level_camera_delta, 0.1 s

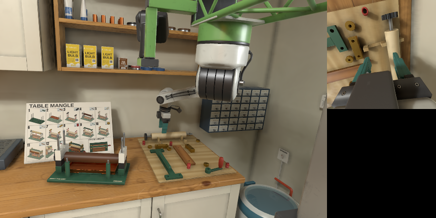R 19 415 1211, -5 98 18, -28 -19 94, 59. Base. Camera 1423, 1 23 97, 100 -6 0

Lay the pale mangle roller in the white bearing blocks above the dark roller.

R515505530502498501500 B500500500
